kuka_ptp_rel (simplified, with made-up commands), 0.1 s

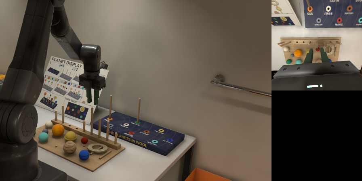R joints -18 40 87 -2 48 17, 573 97 196, 9 0 -100, 5 -100 0, 25. Torso joints 534. Base. Camera -483 -713 731, 82 46 -34, 51 -86 7

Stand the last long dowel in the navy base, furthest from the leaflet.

PTP_REL {A1 -0.01, A2 -0.05, A3 0.11, A4 -0.01, A5 -0.07, A6 0.01}
